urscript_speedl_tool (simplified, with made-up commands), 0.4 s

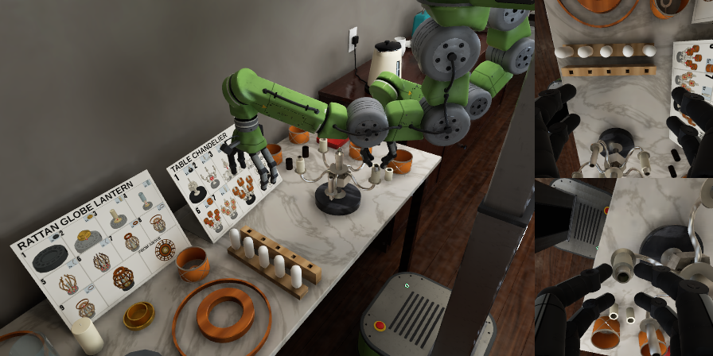R 303 698 1024, -1 100 3, -94 -2 35, 22, tips 19 -19 147, 18 19 147, -18 19 147, -18 -19 147. L -87 597 846, 0 100 0, -72 0 69, 100, tips 18 58 147, 18 -58 147, -18 -58 147, -18 58 147. Base. Camera 923, -5 58 81, 100 8 0

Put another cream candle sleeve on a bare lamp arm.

right: speedl(in_tool([-0.165, -0.023, 0.011, 0.00, 0.00, 0.27]), a=5)
right: rq_move(211)
right: set_thumb([0.000, 0.000, 0.000])
right: set_index([0.000, 0.000, 0.000])
right: set_middle([0.000, 0.000, 0.000])
right: set_ring([0.000, 0.000, 0.000])
left: speedl(in_tool([0.000, 0.000, 0.000, 0.00, 0.00, 0.00]), a=5)
left: rq_move(52)
left: set_thumb([0.000, 0.000, 0.000])
left: set_index([0.000, 0.000, 0.000])
left: set_middle([0.000, 0.000, 0.000])
left: set_ring([0.000, 0.000, 0.000])
set_base([0.000, 0.000, 0.000])
